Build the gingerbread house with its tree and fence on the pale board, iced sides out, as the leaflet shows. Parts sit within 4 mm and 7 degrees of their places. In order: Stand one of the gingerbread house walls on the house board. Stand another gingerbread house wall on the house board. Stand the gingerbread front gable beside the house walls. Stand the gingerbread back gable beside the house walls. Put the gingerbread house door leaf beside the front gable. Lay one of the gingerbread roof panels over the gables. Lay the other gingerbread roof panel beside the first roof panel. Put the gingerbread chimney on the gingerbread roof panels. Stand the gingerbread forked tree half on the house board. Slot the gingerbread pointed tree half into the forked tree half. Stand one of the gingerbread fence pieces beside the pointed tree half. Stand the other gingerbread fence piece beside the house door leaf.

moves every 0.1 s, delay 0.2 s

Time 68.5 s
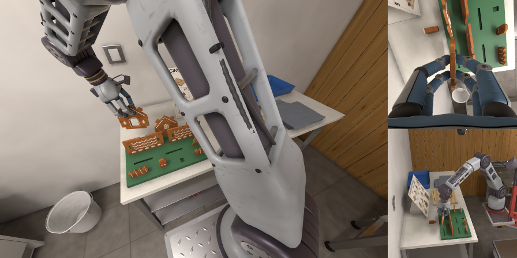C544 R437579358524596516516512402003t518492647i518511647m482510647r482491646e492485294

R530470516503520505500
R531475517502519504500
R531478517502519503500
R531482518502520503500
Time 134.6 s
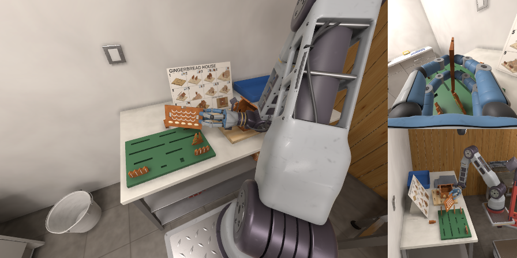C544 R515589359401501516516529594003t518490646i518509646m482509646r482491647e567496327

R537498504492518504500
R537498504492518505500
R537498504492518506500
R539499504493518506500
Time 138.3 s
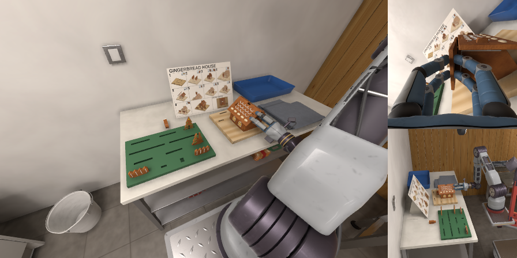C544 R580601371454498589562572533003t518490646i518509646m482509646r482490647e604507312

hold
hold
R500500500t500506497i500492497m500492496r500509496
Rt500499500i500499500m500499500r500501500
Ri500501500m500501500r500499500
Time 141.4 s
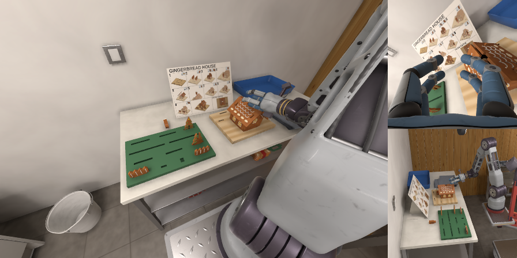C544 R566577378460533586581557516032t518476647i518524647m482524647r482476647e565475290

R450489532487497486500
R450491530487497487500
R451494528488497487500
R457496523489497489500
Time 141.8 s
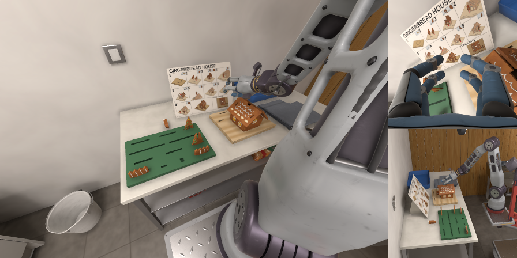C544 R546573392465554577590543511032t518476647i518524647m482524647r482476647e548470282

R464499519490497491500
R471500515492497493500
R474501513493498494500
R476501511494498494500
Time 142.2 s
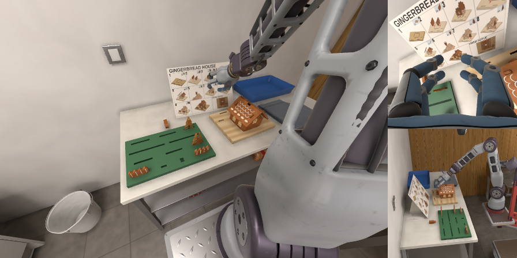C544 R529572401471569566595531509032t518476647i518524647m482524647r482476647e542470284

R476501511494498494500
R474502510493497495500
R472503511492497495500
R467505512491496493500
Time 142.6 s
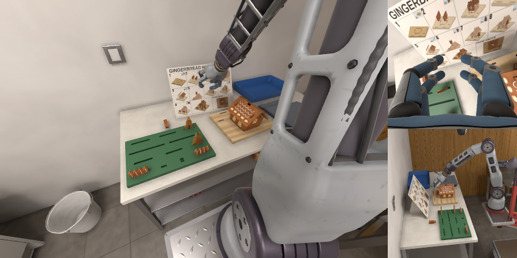C544 R520572406475577559597523510032t518476647i518524647m482524647r482476647e539471289

R461508513489496491500
R453512514488495490500
R448516514486495490500
R445520511485494490500
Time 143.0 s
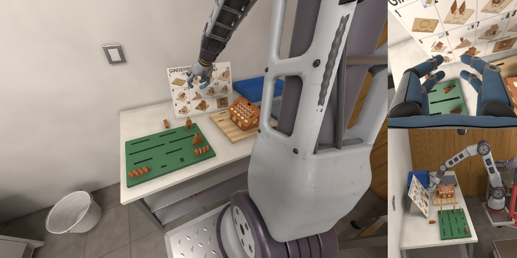C544 R505575410481587546598515513032t518476647i518524647m482524647r482476647e533474297

R445523507485493491500
R446528502486493492500
R449533498486494492500
R454537493486494493500
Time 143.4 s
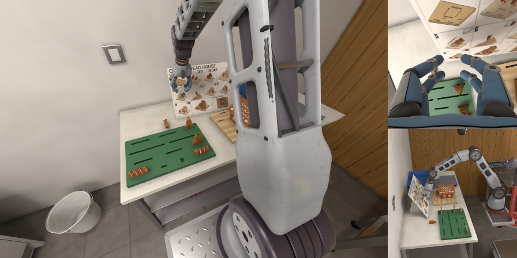C544 R484584414490596526598505520032t518476647i518524647m482524647r482476647e521484313

R459541488486494494500
R467543483487494495500
R473544481488494496500
R482541482490495497500
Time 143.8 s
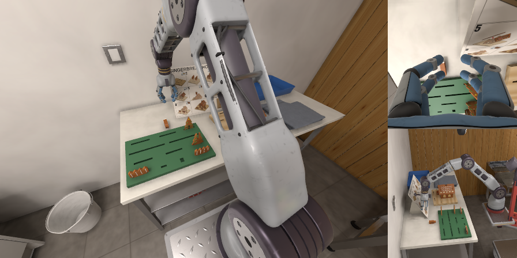C544 R466599410498600506596500527032t518476647i518524647m482524647r482476647e507498326

R488538484492496497500
R494532487494497498500
R497527491495498499500
R499516496
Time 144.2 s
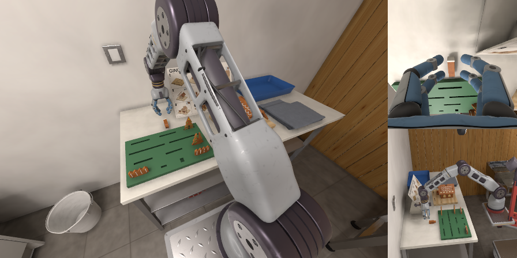C544 R459615402503600493594499534032t518476647i518524647m482524647r482476647e498508333

hold
R500499500500500500500
hold
hold
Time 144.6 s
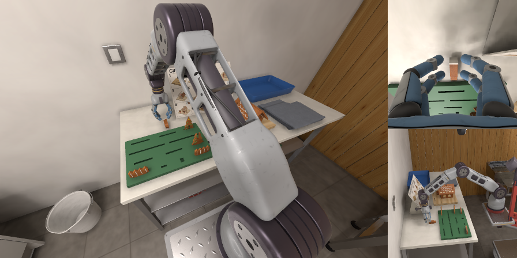C544 R459621401504599490594500535032t518476647i518524647m482524647r482476647e496512335

R502507501
R503513501500501500500
R503516501
R501513500
R500511500
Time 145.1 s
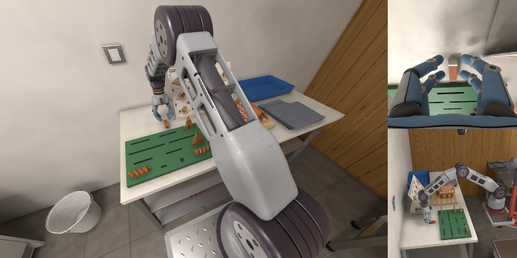C544 R459623401504599489594500534032t518476647i518524647m482524647r482476647e496513336

R500508500
R500504500
hold
hold
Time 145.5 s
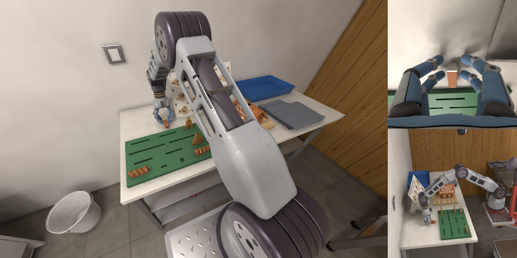C544 R459628401504599489594500534032t518476647i518524647m482524647r482476647e496515337

R500502500t500502500i500497500m500498500r500502500
R500503500t500505500i500494500m500495500r500505500
Rt500505500
Rt500505500i500494500m500495500r500505500
Rt500505500i500494500m500495500r500505500
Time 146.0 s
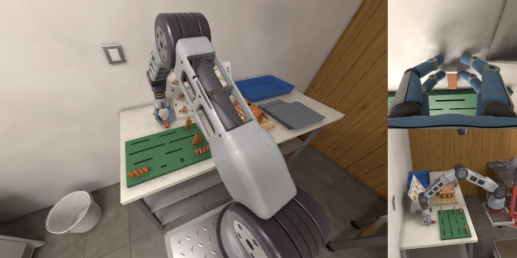C544 R460629401504599489594500534028t518478647i518522647m482522647r482478647e496516337

Rt500505500i500494500m500495500r500505500
Rt500505500i500494500m500495500r500505500
Rt500505500i500494500m500500499r500500499
Rt500505500i500494500m500500499
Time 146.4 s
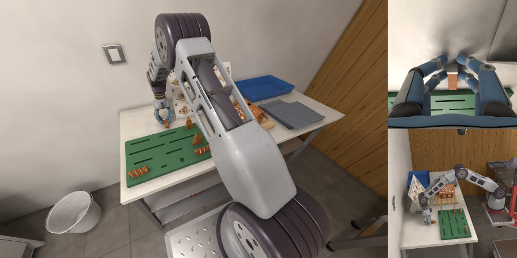C544 R460629401504599489594500534014t518485647i518515647m482517647r482483647e496516337

Rt500505500i500494500
Rt500505500i500494499
Rt500501500i500498499
Rt500503498i500494497m500494498r500506498
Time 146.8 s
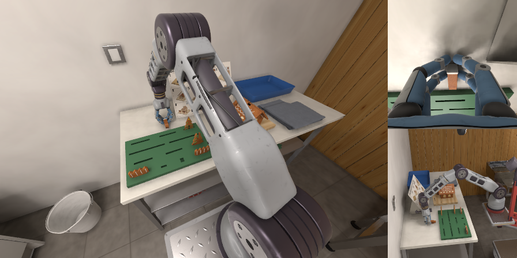C544 R460629401504599489594500534001t518491647i518508647m482517646r482482646e496516337

Rt500506496i500489494m500489496r500511496
Rt500508496i500487494m500487496r500513496
Rt500502499i500496498m500496499r500504499
hold
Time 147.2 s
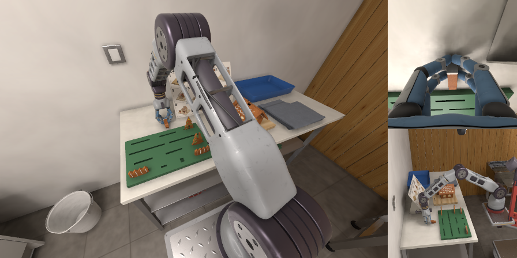C544 R460629401504599489594500534000t518493646i518505646m482516646r482484646e496516337

Rt500501499i500497499
Rr500504499
hold
hold
hold
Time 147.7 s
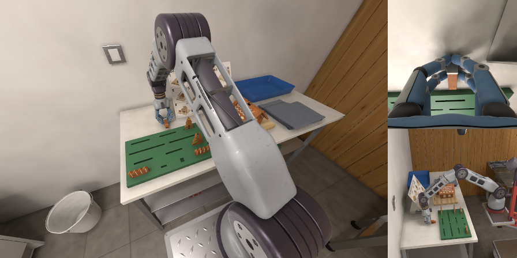C544 R460629401504599489594500534000t518492646i518505646m482516646r482483646e496516337

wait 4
R500494500
R500486499
R502477499502501503500
R505473499504502506500
R514467499506504510500
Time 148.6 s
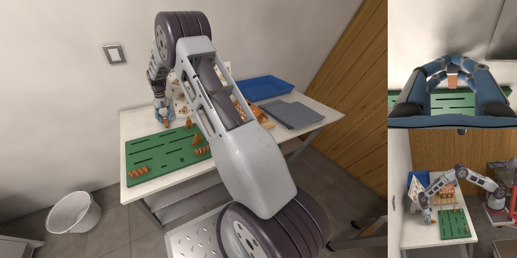C544 R459626401504599490594500534000t518492646i518505646m482516646r482483646e496515336

R522466499508506511500
R531467498510509512500
R535471498511510512500
R539474497512511511500
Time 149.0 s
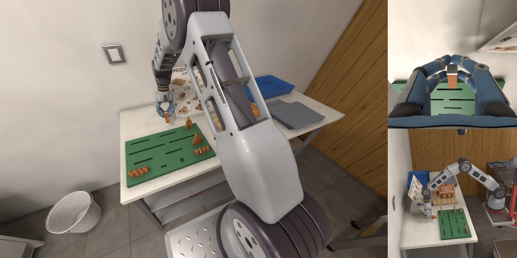C544 R464614401492600498595508529000t518492646i518505646m482516646r482483646e504502329

R539477497512512510500
R537479497513512509500
R537480498514512507500
R536481497515512505500
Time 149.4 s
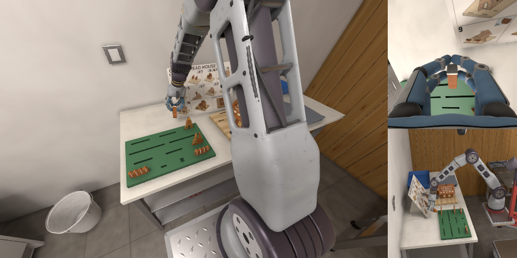C544 R478603400478596517597519517000t518492646i518505646m482516646r482483646e518487317

R535483497515513503500
R535484497515513502500
R534484498515513500500
R534484498515512498500
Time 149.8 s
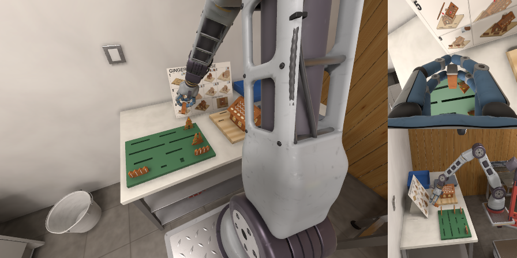C544 R493596400475588540597525505000t518492646i518505646m482516646r482483646e527478305

R532484498515512498500
R534485498515513496500
R534487498514513495500
R535488498513513493500
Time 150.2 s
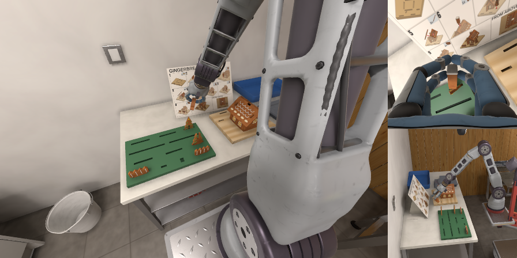C544 R507588399485578561597524493000t518492646i518505646m482516646r482483646e531473294

R533487498512513492500
R533487498512514490500
R533487498511514490500
R533486499510514489500
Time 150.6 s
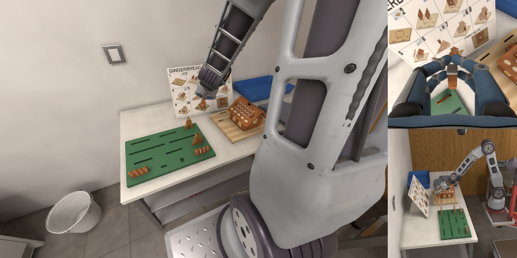C544 R521582399503565576596518480000t518492646i518505646m482516646r482483646e533472288

R532487499509515489500
R531488499508515488500
R532488499507515488500
R532488500506515488500
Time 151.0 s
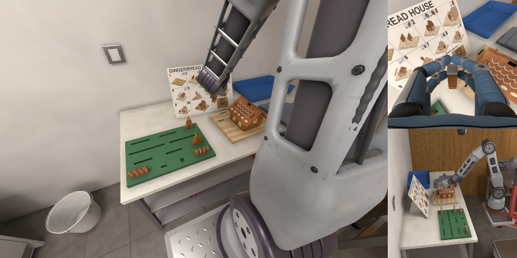C544 R535576398528552581593508463000t518492646i518505646m482516646r482483646e532471288

R532488501506516488500
R531489501505516488500
R531489500504516488500
R531491500503517489500
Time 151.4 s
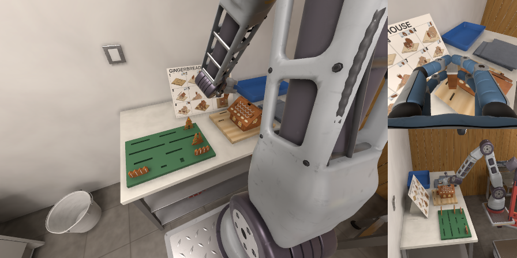C544 R549571398552538576583497445000t518492646i518505646m482516646r482483646e531473292

R532492500502517489500
R533494501501518489500
R533496501501518490500
R530505501499517490500
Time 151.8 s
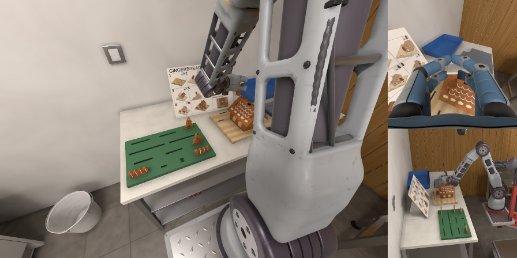C544 R562567397573526564568488427000t518492646i518505646m482516646r482483646e530476300

R525514501497515490500
R516521501496512492500
R507523501496508495500
R502516500
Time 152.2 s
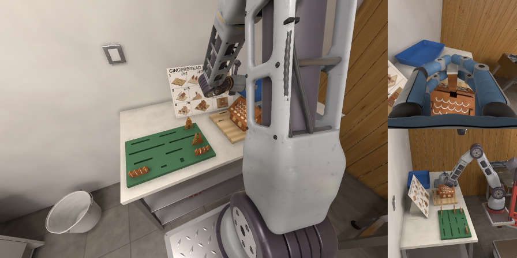C544 R575568397588515544547478414000t518492646i518505646m482516646r482483646e529482313

R500507500499501499500
hold
hold
hold
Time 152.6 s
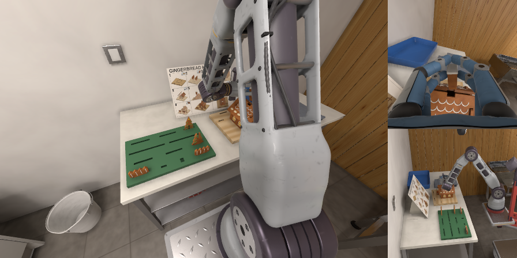C544 R577574397592512537539473412000t518492646i518505646m482516646r482483646e528488321

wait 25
R500501500
R501503500500500499500
R501506499
R501507499
R500507500
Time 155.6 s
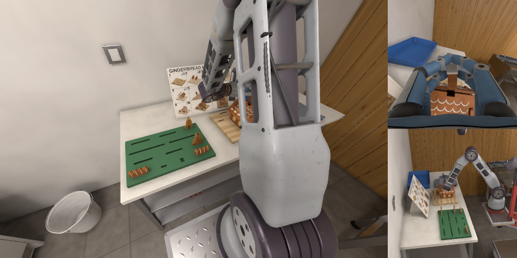C544 R577575397592512537539473412000t518492646i518505646m482516646r482483646e528488321

R500506501
R499504501
R498502502
R498502504501500500500
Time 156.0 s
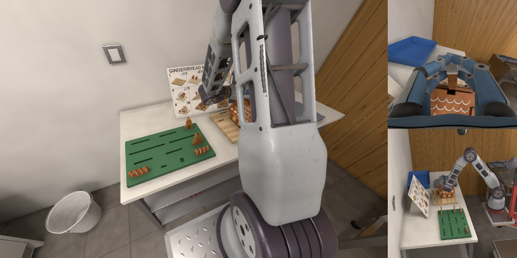C544 R577577396592511537539472412000t518492646i518505646m482516646r482483646e528489323

R500502501506500502500
R502502495510500505500
R504502491513500507500
R504504491513500506500
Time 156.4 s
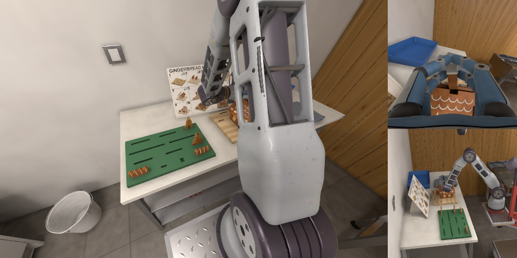C544 R577578397592511538539475411000t518492646i518505646m482516646r482483646e527490324

R504505492511500505500
R503506494508500504500
hold
hold
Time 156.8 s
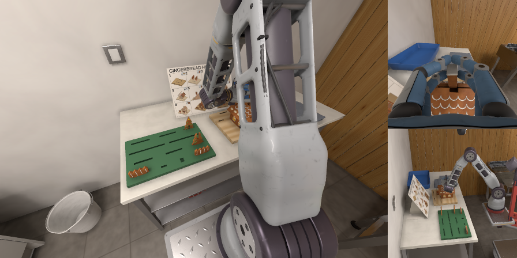C544 R578580394591512540541494409000t518492646i518505646m482516646r482483646e528489323

hold
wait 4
R500501500501500500500
hold
hold
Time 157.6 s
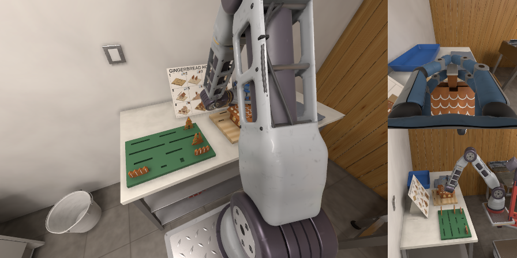C544 R578580393591512540541498409000t518492646i518505646m482516646r482483646e528489323

R500504500
R501507500
R501509500
R501507499
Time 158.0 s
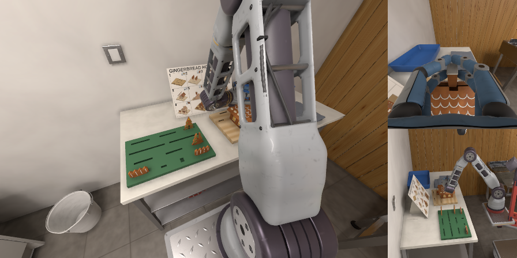C544 R578581393591512540541499409000t518492646i518505646m482516646r482483646e528490324

hold
R500502500t500505499i500494497m500493498r500507498
Rt500508497i500489495m500488496r500512496
Ri500488494m500488495r500513495
Rt500508496
R500500500
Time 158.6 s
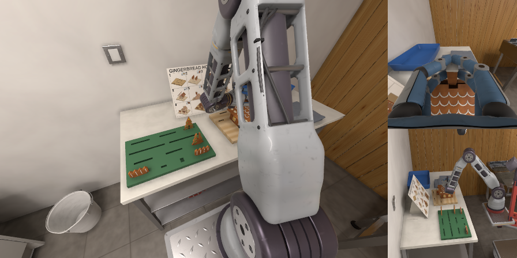C544 R578583393591511540541499409000t519493646i518505646m482515646r482484646e528491326

R500499500
R501498499
R501499498
R501499498
hold
